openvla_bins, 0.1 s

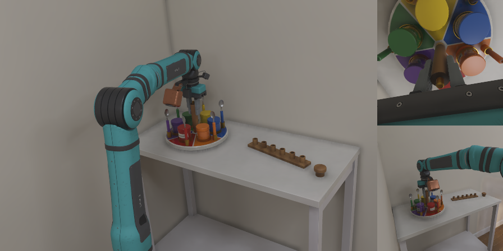R 24 -60 1813, 10 90 42, 81 17 -56, 25. Base. Camera 1690, -11 -90 -42

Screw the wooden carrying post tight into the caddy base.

128 128 128 128 134 131 30 128 128 128
